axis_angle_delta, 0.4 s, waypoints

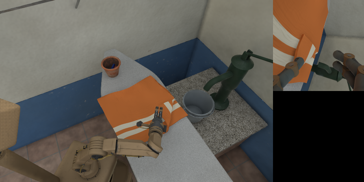R 365 -283 971, 90 13 -41, 41 6 91, 45, tips 0 -30 122, 10 29 123, -10 29 123. Camera -82 -350 1791, 54 21 -82, 33 -94 -3

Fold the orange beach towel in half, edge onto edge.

position: -0.4 0.9 -2.8; rotation: 0.09 0.27 0.96 1.6; gripper: 4.5; index: 0.0 -0.1 0.0; middle: 0.0 0.0 0.0
